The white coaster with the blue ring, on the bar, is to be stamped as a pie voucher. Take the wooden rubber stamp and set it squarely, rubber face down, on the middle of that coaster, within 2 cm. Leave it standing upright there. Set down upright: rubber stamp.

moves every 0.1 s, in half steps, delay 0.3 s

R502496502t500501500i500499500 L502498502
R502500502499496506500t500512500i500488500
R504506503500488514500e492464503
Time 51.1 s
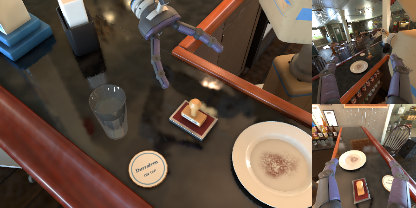C555 R515614355558536427421504439126t500426646i500574647e498615447 L669577367401507485486511598126t500575646i500426647e769607412

R506510503500478524500t500510499i500490499e490438502
R508514503499470534500t500507499i500490499e483424491
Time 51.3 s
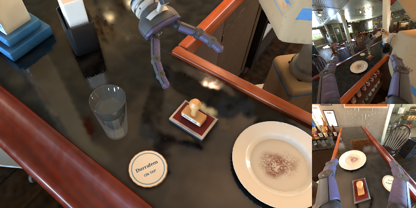C555 R515614354558537428422502438124t500429647i500570647e498614447 L669578367401507486486511598126t500575646i500426647e769607412

R508516503498466538500t500506500i500496500e484416485
R508518501498466540500t500506500i500495500e491416480
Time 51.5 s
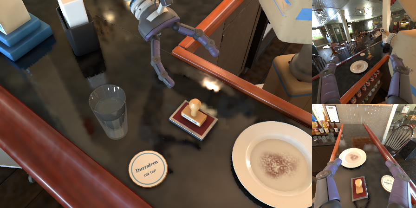C555 R515616355560542433427496432107t500438646i500561647e496608448 L669577367401507486486511598126t500575646i500426647e769607412

R508518501498466540500t500503502i500486501e492430473
R508518503500464540500t500499500i500498500e493434469
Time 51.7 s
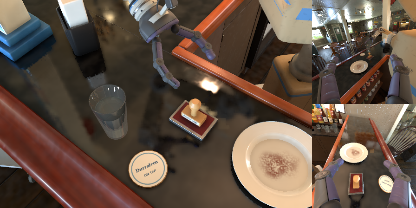C555 R516618355562551440438485423098t500442646i500556646e495599446 L669577367401507486486511598126t500575646i500426647e769607412

R508518503500466540500t500499500i500498500e499438465
R510518501500466540500t500501499i500505499e501444468
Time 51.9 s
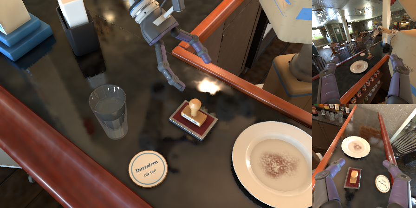C555 R516622355560562450455474414088t500445647i500550647e494590443 L669578367401507485486511598126t500575646i500426647e769607412

R510518501498466540500e503450466
R510518501498466538500e503458466
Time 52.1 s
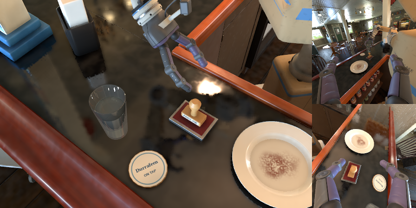C555 R517623355557569456467470410091t500444647i500551647e493584439 L669578367401507485486511598126t500575646i500426647e769607412

R510518503500466538500i500501500e507456467
R510518503500466540500e509458469
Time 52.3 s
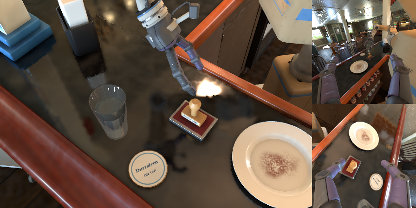C555 R518627355550579465489465407091t500445646i500553646e494578436 L669577367401507485486511598126t500575646i500426647e769607412

R510518503498466540500
R508518503498466538500e510464471
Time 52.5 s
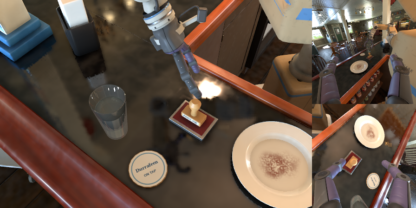C555 R518629355544584470502465406091t500446646i500554646e494573432 L669578367401507485486511598126t500575646i500426647e769607412

R508520503498466538500e515460470
R510520501498466540500e513466468
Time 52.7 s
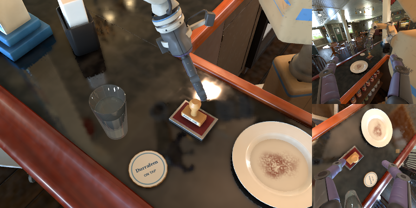C555 R519631355534590474520466408092t500446646i500554646e495569429 L669577367401507485486511598126t500575646i500426647e769607412

R510520503498466540500 L501498504
R508520503498466538500
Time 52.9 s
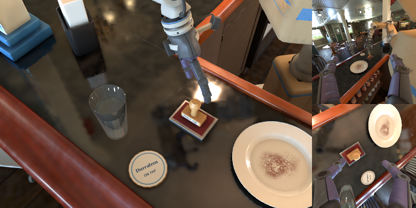C555 R519634355524595478537470412092t500446646i500554646e497565426 L669577367401507485486511598126t500575646i500426647e769607412

R508520503498466538500
R508520503498466538500
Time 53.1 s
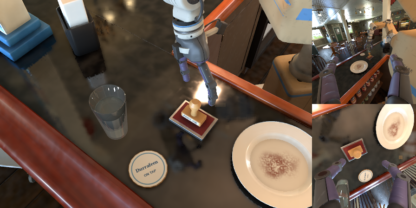C555 R520637355511597480553477418092t500446646i500554646e498562422 L669577367401507485486511598126t500575646i500426647e769607412

R506518503499472534500
R504512503498480524500
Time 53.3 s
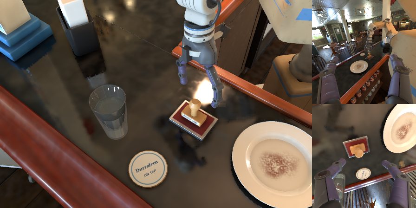C555 R521639355499598480566486426092t500446646i500554646e500559418 L669577367401507485486511598126t500575646i500426647e769607412

R501506504498486514500
R499500504499494506500
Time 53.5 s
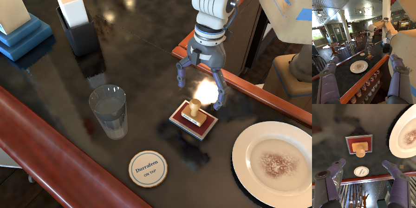C555 R521642355488597480575496434092t500446646i500554646e502556413 L669577367401507485486511598126t500575646i500426647e769607412

hold
hold
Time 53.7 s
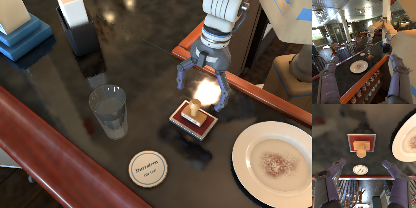C555 R521643355483596478579500439092t500446646i500554646e503555411 L669578367401507485486511598126t500575646i500426647e769607412

hold
hold
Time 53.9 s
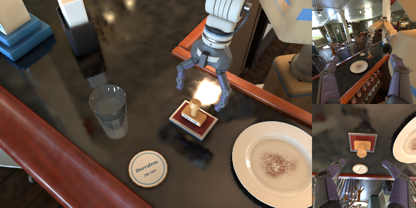C555 R521643355483596478579500439092t500446646i500554646e503554410 L669577367401507485486511598126t500575646i500426647e769607412

hold
R499496506
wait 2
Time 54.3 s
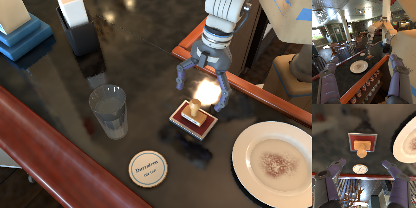C555 R521643355483596478579500439092t500446646i500554646e503555410 L669578367401507485486511598126t500575646i500426647e769607412

hold
R499506504t500501500i500498500
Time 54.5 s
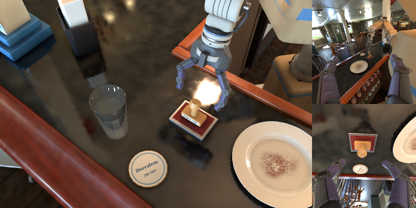C555 R521642356483596478579500439092t500446646i500554646e503555411 L669577367401507486486511598126t500575646i500426647e769607412

R499518506t500505500i500492500
R497536508t500501500i500499500
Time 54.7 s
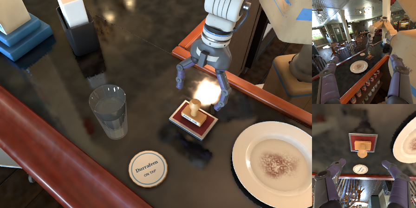C555 R521642356483596478579500439092t500446646i500554646e503555411 L669577367401507486486511598126t500575646i500426647e769607412

R493550507t500505500i500493500
R493558505t500502500i500498500
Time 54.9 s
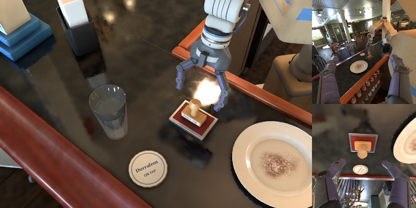C555 R521645356483596478579500439088t500447646i500551646e502556410 L669577367401507486486511598126t500575646i500426647e769607412

R495560503t500503500i500496500
R497552504t500502500i500498500
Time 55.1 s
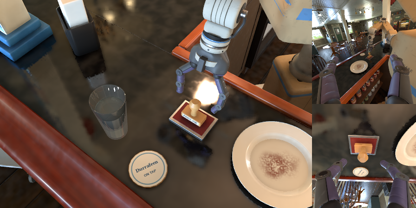C555 R520650357483596478579500439084t500449646i500550646e500560408 L669577367401507485486511598126t500575646i500426647e769607412

R499538504t500503500i500497500
R500524502t500503500
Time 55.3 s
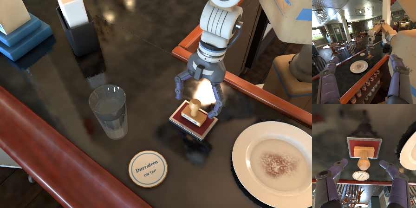C555 R519658356483596479579500439080t500451646i500547646e498564405 L669577367401507485486511598126t500575646i500426647e769607412

R500514502t500499500i500498500
Rt500504500i500491500
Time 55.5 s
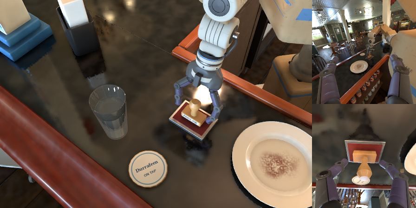C555 R519662357483596479579500439077t500452646i500546646e497568403 L669577367401507485486511598126t500575646i500426647e769607412

Rt500502500i500499500
Rt500505500i500493500
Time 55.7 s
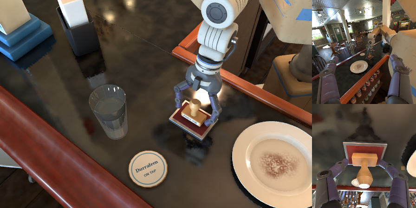C555 R519664356483596478579500439075t500453646i500545646e497569402 L669577367401507485486511598126t500575646i500426647e769607412

Rt500504500
Rt500510500
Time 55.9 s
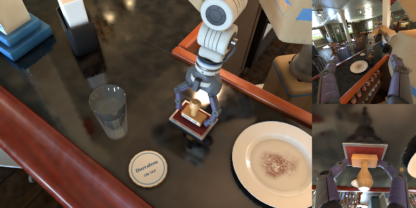C555 R519665356483596478579500439068t500456646i500540646e497570402 L669577367401507485486511598126t500575646i500426647e769607412

Rt500505500i500495500
Rt500501500i500498500
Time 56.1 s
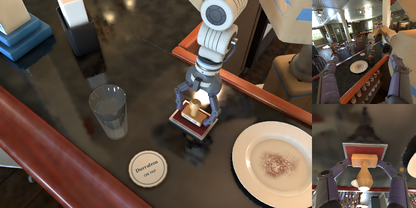C555 R519665356483596478579500439064t500458646i500538647e497570402 L669577367401507485486511598126t500575646i500426647e769607412

Rt500504499i500490498
Rt500510499i500482497
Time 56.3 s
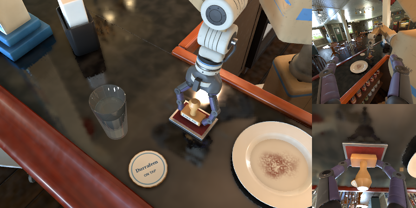C555 R519665356483596478579500439059t500461646i500537647e497569402 L669577367401507486486511598126t500575646i500426647e769607412

Rt500514498i500479496
hold
Rt500515497i500479495
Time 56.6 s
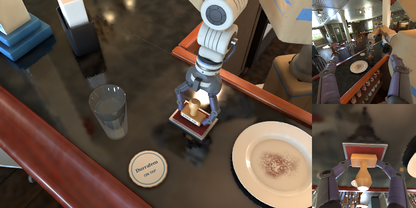C555 R519665356483596478579500439058t500461646i500536646e497569402 L669577367401507486486511598126t500575646i500426647e769607412

hold
hold
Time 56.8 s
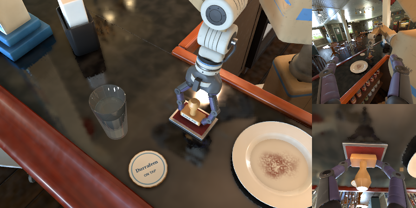C555 R519665356483596478579500439057t500461646i500535646e497569402 L669577367401507486486511598126t500575646i500426647e769607412

R500490502
R496480497
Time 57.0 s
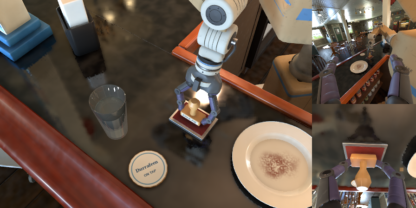C555 R519665356483596478579500439056t500462646i500535646e497569402 L669577367401507486486511598126t500575646i500426647e769607412

R488470488
R476464474
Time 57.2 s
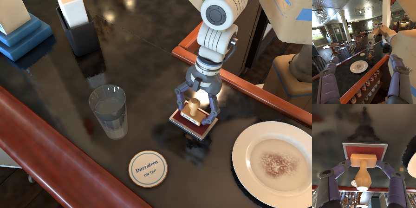C555 R519664356483596478579500439056t500462646i500535646e497569402 L669577367401507486486511598126t500575646i500426647e769607412

R460464458
R448470444
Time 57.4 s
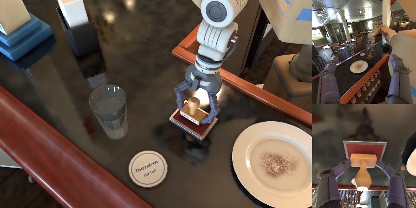C555 R518661355483596478579500439056t500462646i500535646e497567404 L669577367401507486486511598126t500575646i500426647e769607412

R441482435
R438492430
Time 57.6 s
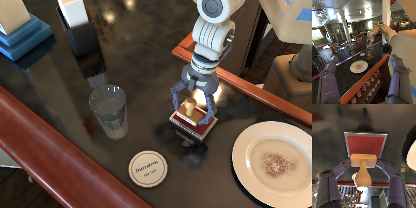C555 R514657350483596478579500439056t500462646i500535646e498566404 L669577367401507486486511598126t500575646i500426647e769607412

R439500432
R443506435
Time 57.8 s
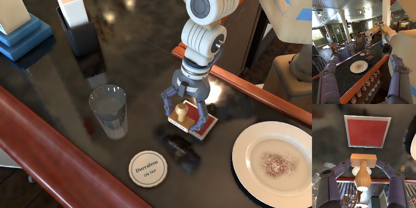C555 R505655341484596479579500439056t500462646i500535646e498566402 L669578367401507485486511598126t500575646i500426647e769607412

R446514441
R454522453
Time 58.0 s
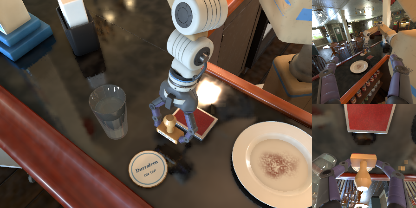C555 R500656335484596479579500439056t500462646i500535646e500567398 L669578367401507485486511598126t500575646i500426647e769607412

R468528467
R483528479
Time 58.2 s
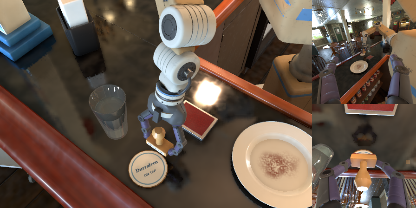C555 R494658328484596479579500439056t500462646i500535646e501567392 L669577367401507485486511598126t500575646i500426647e769607412

R491522491
R498514500
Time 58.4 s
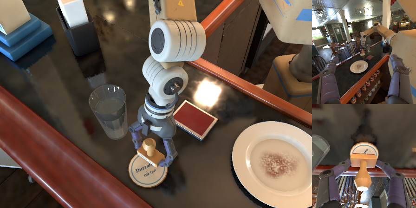C555 R490661323484596479579500439056t500462646i500535646e503569388 L669577367401507485486511598126t500575646i500426647e769607412

hold
hold
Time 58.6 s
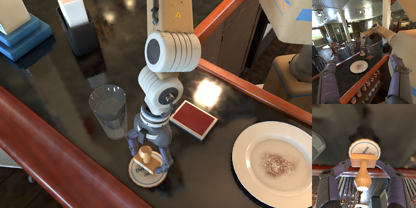C555 R489664322483596479579500439056t500462646i500535646e503570386 L669577367401507485486511598126t500575646i500426647e769607412

hold
hold
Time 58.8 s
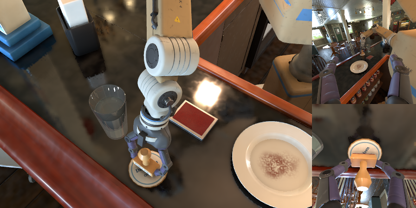C555 R489665322483596479579500439056t500462646i500535646e503571386 L669577367401507485486511598126t500575646i500426647e769607412

hold
R502496502
R504496503
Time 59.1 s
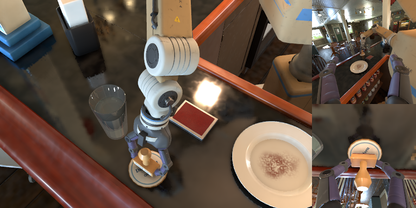C555 R489665322483596478579500439056t500462646i500535646e503571386 L669577367401507485486511598126t500575646i500426647e769607412

hold
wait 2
R501498504
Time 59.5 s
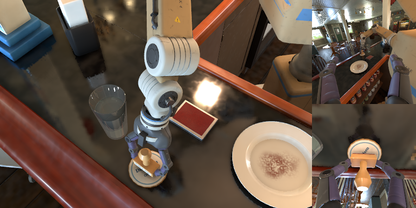C555 R489665322483596478579500439056t500462646i500535646e503571386 L669577367401507486486511598126t500575646i500426647e769607412

R501500504
R502504502
R502504502
